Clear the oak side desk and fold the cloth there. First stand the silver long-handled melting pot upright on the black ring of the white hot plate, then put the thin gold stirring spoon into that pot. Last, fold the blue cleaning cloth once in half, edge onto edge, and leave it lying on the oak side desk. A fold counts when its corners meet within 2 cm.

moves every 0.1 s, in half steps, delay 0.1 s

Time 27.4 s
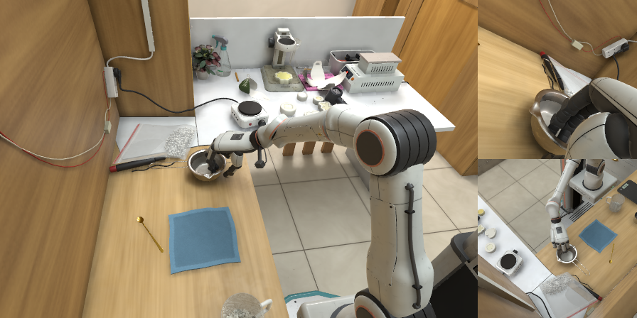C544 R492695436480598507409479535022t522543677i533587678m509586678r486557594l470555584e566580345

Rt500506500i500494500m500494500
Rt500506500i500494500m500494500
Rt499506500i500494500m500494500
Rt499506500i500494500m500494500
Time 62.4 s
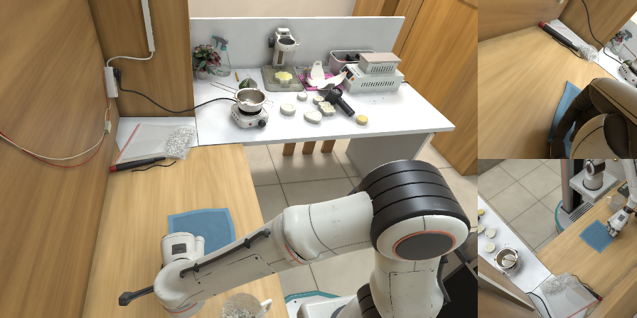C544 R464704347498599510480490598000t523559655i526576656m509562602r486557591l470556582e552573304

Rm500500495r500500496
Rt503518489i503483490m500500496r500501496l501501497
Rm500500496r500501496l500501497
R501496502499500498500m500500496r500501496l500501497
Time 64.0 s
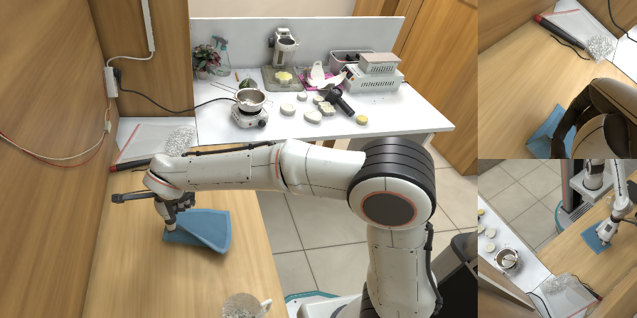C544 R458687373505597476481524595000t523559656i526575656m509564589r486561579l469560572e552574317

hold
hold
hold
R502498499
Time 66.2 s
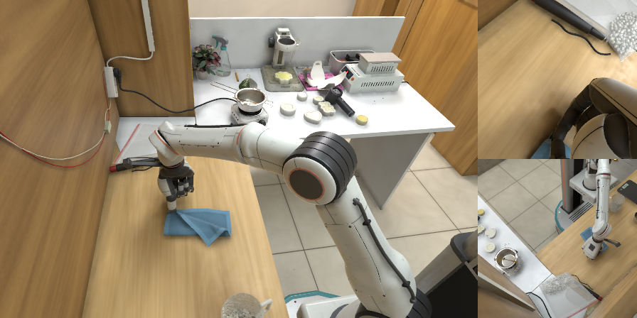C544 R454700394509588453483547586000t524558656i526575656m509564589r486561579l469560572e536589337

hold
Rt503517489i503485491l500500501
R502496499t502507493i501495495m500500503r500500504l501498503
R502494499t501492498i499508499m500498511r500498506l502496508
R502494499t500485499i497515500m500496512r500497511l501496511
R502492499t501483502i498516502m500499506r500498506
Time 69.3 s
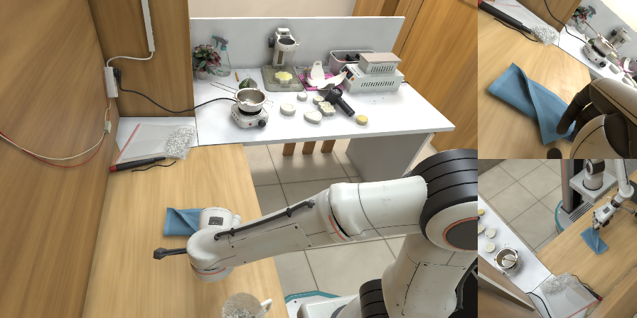C544 R487695362501599511504489599012t524543655i525590656m509562606r486557594l470556584e568569305

hold
hold
R498504501500502500500
R498512504498504501500
R495524506498504501500
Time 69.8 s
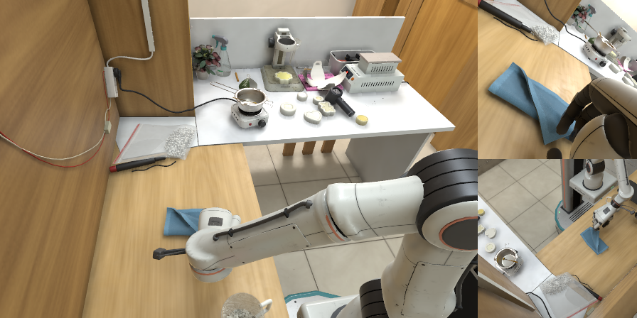C544 R486696363501599511505489599012t524543655i525590656m509562606r486557594l470556584e567569306

R495530506500504500500
R496526505501504502500
R498518501
R500510500500500500500
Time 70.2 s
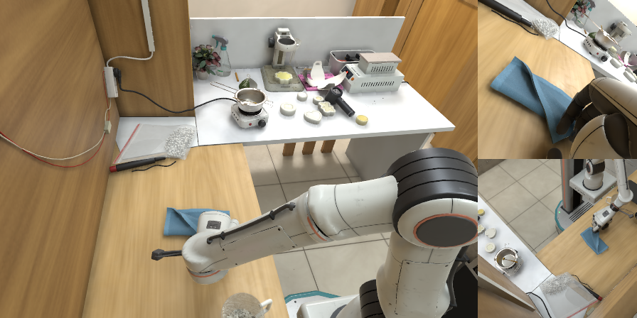C544 R485702364500599510508490599012t524543655i525590656m509562606r486557594l470556584e561570307

R500508500
hold
hold
hold
Rt500503500i500496500
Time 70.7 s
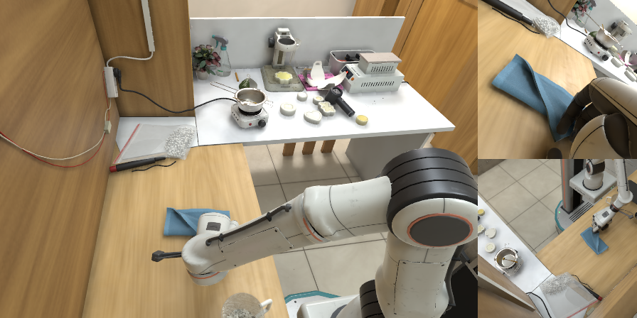C544 R485704364501599510508490599012t524543654i525590656m509562606r486557594l470556584e560571308

R502500503t500504500
R502500506i500495500
R500500507t500503500i501495500
R502500506t500502500
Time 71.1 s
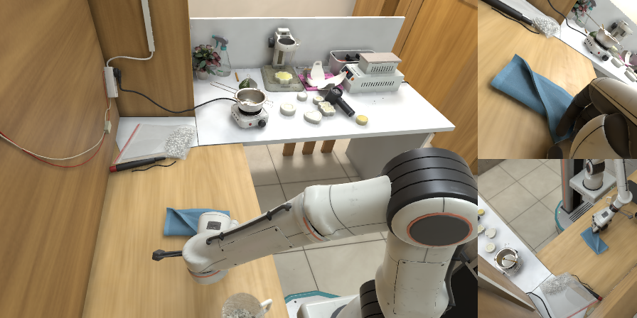C544 R485704365501599510508490599006t524547654i525586656m509562606r486557594l470556584e560571308

R502500506t500503500i501496500
R502500506t500503500i500496500
R500500507t500504500i500496501
R500500507t500504500i500496501
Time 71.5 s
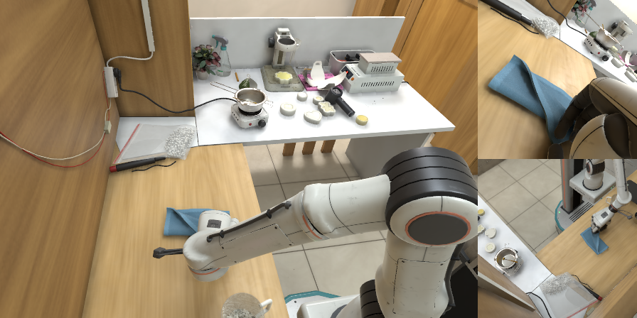C544 R486704366501599510508490599000t524550655i526581656m509562606r486557594l470556584e560571308

R502500506t500504500i500496501
R501502504t500504500i500496501
Rt500504500i501496500
Rt500504500i501496500
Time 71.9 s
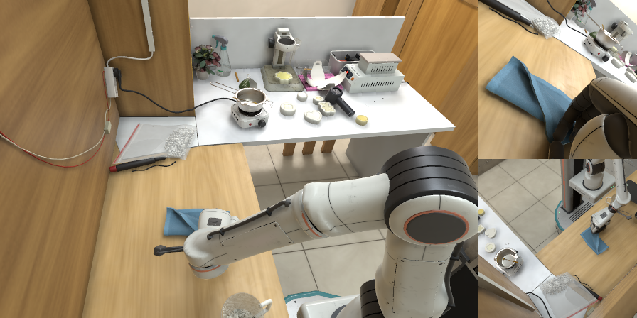C544 R486704367501599510508490599000t525555655i526576656m509562606r486557594l470556584e559571308

Rt500504500i501496500
Rt500505499i499500500
hold
Rt500505497i500495498m499500499r500501499l501500499
Rt501511493i502488494m500499495r500501496l501501496
Rt503517490i504483490r500500496
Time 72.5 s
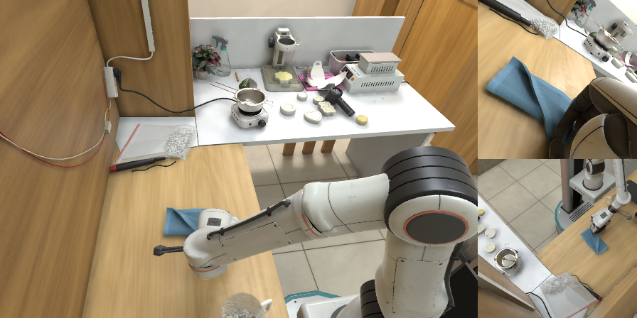C544 R486704367500599510508490599000t524557655i526575657m509562605r486557593l470556584e559571308

R500498500i504483490m500500495r500500496l501501496
R501492502494502499500t503518490m500500495r500500496l501501497
R506482508486504500500r500500496l500501497
R510466517477506502500m500500496r499501496l500500497
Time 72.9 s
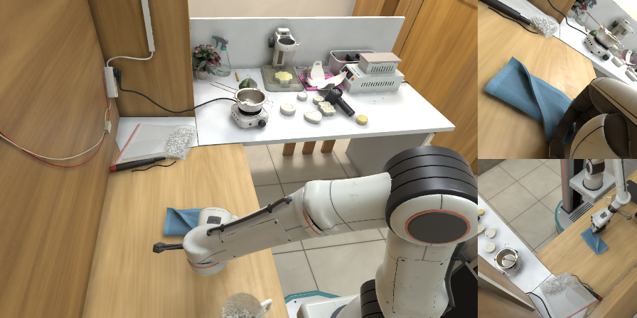C544 R486703368501600507509493599000t525557655i527573657m509562598r486557587l470557579e560571308

R513454528471508504500t503519489i504483489m500500496r499501496l500500497
R517448542466510504500m500500496r500501496l500501497
R524454551465510506500m500500496r500501496l500501497
R526466557467510506500m500501496l500501497
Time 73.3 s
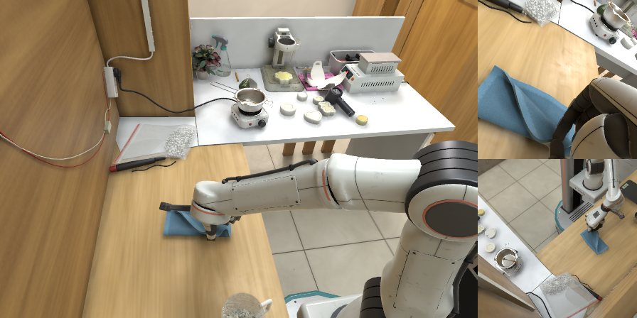C544 R489693374497599484516516597000t525557656i527573657m509562593r486558583l469558575e567569310

R524480551473508504500r499502498l500501498
R518490536482504503500m500501498
R510494520490502503500m500501498r499502499
R504496509r500502499
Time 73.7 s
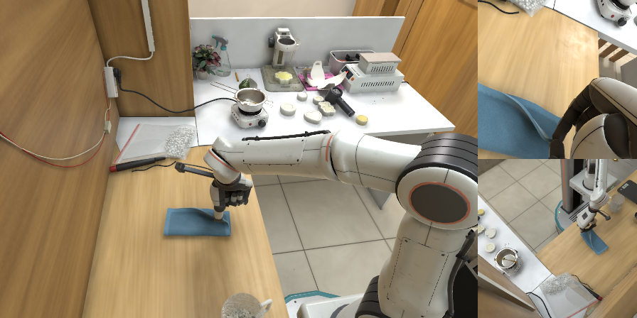C544 R493689383493594466519534592000t525557656i527573656m510563590r486560580l469559573e568570314

hold
R500500497
hold
hold
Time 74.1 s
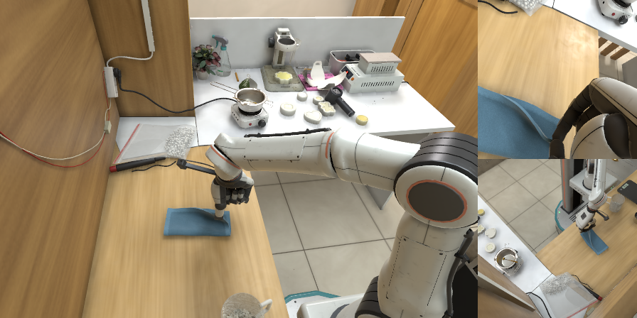C544 R494689383492594466520535592000t525557656i527573656m510564589r486561579l469559572e568570315

R503500508496502501500
R508502519491504501500
R516506533483506504500
R522512541475508506500
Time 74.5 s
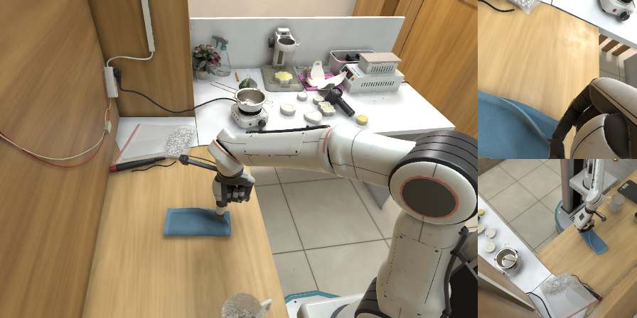C544 R495689386491592462521540589000t525557656i527573656m510564589r486561579l469559572e567570316

R521522544471510508500
R517530537473510510500
R513532525476508507500
R509528513482506506500
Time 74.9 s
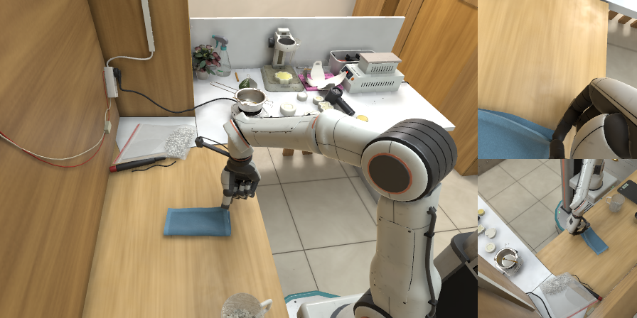C544 R498694393482581444524559577000t524557656i527573656m510564589r486561579l469559572e562574328

R505520507486504505500
R502514503492502503500
R504508502497502502500
R502500499
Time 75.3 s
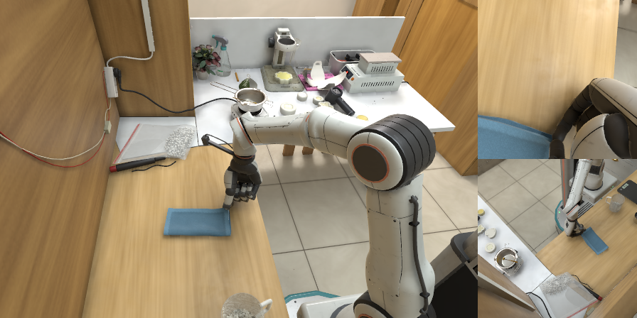C544 R499698395479574437524567570000t524557656i527573656m510564589r486561579l469559572e560577335

hold
hold
Rm500500501
Rt501509493i501494494m500500503r500499502l501499502
R500496497t499491499i498513499m499498510r500499506l502497505
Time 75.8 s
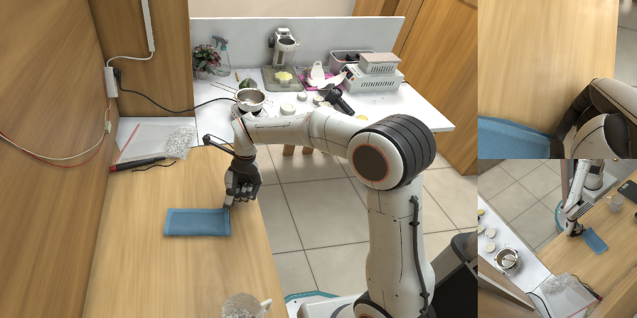C544 R499698395478574437524567570000t524557656i527573656m510564589r486561579l469559572e560577335

R500494497t499480498i497523501m499500510r500495510l501497509
R502486499t499475500i497521501m500499507r500497511l500498506
R500476500t500483501i498518501m500500503
R502458499503498498500t500491501i499511500m500500503r500500503l500500502
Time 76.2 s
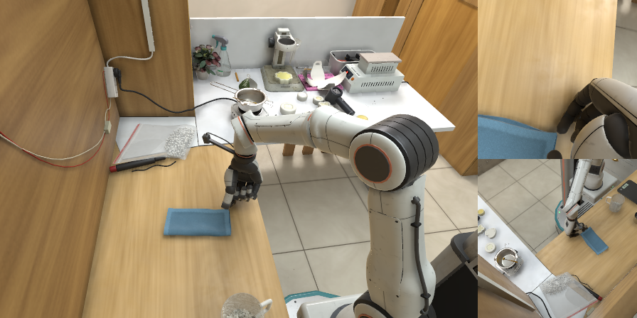C544 R499696395478575437524567571021t523537654i524595656m509563599r486557591l469556581e561576334

R500438493508496497500i500505500m500499506r500500502l501500502
R498422480518492497500t500499500l501500502
R497418465529486496500i500499500l501500502
R499426457535482494500l500500502
